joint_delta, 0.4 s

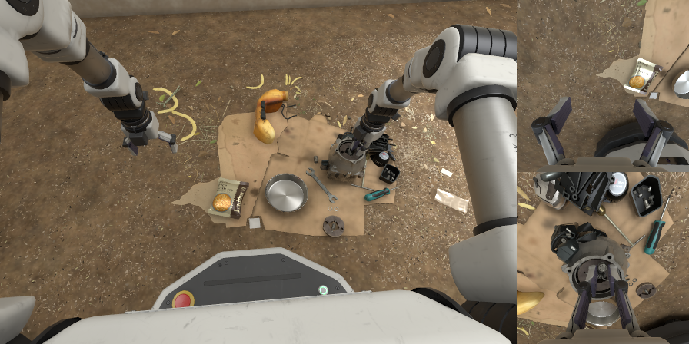R joints 97 15 68 -3 -28 54, 607 -379 148, 0 0 -100, -91 -42 0, 18. L joints 119 0 96 0 -22 0, 563 248 271, 0 0 -100, 0 -100 0, 96. Torso joints 105. Camera 120 -6 900, 49 -4 -87, -8 -100 0

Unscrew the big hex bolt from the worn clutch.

R493496480503486964512
